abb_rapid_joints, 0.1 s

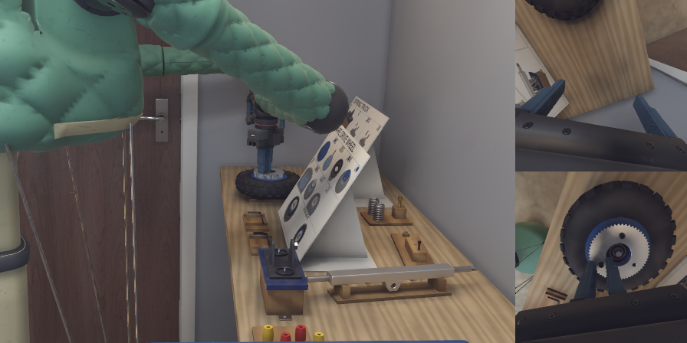R joints 61 -1 -84 71 60 -86 149, 737 277 93, 0 0 -100, 97 22 0, 16. L joints 52 47 -50 76 63 -92 44, 886 488 181, 0 0 -100, -41 91 0, 110. Torso joints 921. Base. Camera -413 -1347 591, 55 80 -25, 83 -56 3
T_ROB_R: MoveAbsJ [60.8,-1.5,-84.4,71.3,59.9,-86.0,149.3], vmax, fine, tool0;
T_ROB_R: g_MoveTo 16.1;
T_ROB_L: MoveAbsJ [51.5,46.9,-50.3,76.1,62.8,-91.9,44.0], vmax, fine, tool0;
T_ROB_L: g_MoveTo 110.0;
Set_torso [921.3];
Set_base [0.0,0.0,0.0];

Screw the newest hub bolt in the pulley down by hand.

T_ROB_R: MoveAbsJ [60.7,-1.6,-84.2,71.2,59.8,-86.4,150.9], vmax, fine, tool0;
T_ROB_R: g_MoveTo 19.1;
T_ROB_L: MoveAbsJ [51.6,46.9,-50.3,75.9,62.8,-91.8,43.9], vmax, fine, tool0;
